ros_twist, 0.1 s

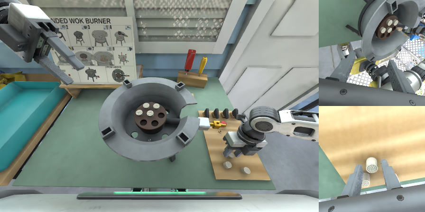R 230 -298 27, -21 0 -98, -1 -100 0, 36. L 349 225 334, -33 -59 -74, 0 -78 63, 62. Base. Head 0 52. Camera 115 0 495, 62 0 -79, 0 -100 0

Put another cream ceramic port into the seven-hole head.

right_twist: {linear: {x: -0.002, y: 0.000, z: -0.004}, angular: {x: 0.00, y: 0.00, z: 0.00}}
right_gripper: {position: 0.000}
left_twist: {linear: {x: 0.000, y: 0.000, z: 0.000}, angular: {x: 0.00, y: 0.00, z: 0.00}}
left_gripper: {position: 0.062}
cmd_vel: {linear: {x: 0.000, y: 0.000}, angular: {z: 0.00}}
head: {pan: 0.00, tilt: 0.00}
